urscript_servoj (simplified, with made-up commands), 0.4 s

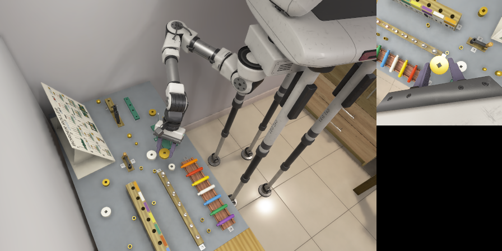R joints 58 95 -93 139 -102 62 31, 611 139 133, 26 34 -90, 80 -60 0, 44. Torso joints 588. Base. Camera 761 652 1056, -25 -54 -81, -95 29 10
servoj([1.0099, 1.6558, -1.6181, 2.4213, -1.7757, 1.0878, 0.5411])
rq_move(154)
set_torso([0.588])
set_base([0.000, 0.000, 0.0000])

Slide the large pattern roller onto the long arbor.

servoj([1.3493, 1.6342, -1.5115, 2.4102, -1.4122, 1.1300, -0.1641])
rq_move(177)
set_base([0.000, 0.000, -0.0001])
